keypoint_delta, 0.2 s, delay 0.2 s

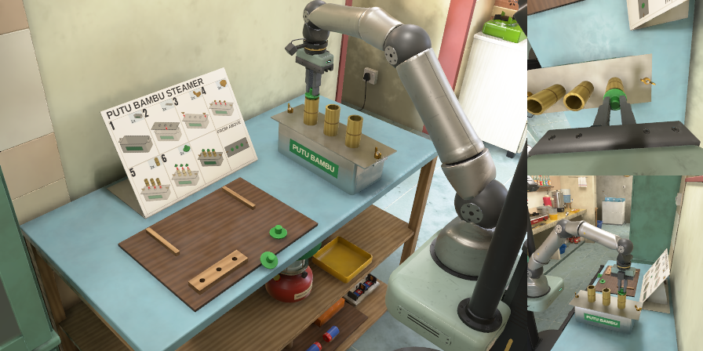R 157 671 1432, 1 100 0, -63 0 78, 16. Camera 896, 1 57 82, 100 -2 0

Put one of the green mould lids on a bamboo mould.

R500510500490499513510499488
